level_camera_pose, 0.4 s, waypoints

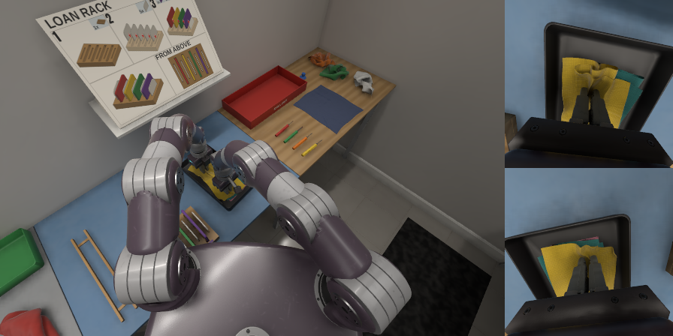R -106 851 437, -1 100 0, -67 -1 -75, 9. L -218 850 540, -3 100 -2, 67 3 75, 9. Base. Head 5 57. Camera 1679, 0 84 54, 100 0 0
R473713359499600500433499425009 L446713385497600498567503575009 B500500500 E500500

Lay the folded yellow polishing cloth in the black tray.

R474713359492599492434489425010 L446713385492599492566511575009 E501500
